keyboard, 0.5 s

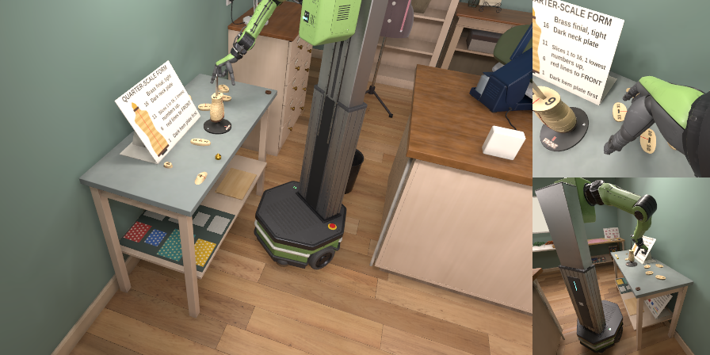R -158 871 1767, -1 93 -37, -97 8 22, 65, tips 15 -8 124, 15 101 125, 6 43 74, -10 40 66. Base. Camera 1811, 4 64 77, 100 -6 0

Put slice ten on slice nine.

> a2 f17 w15 k1 q1
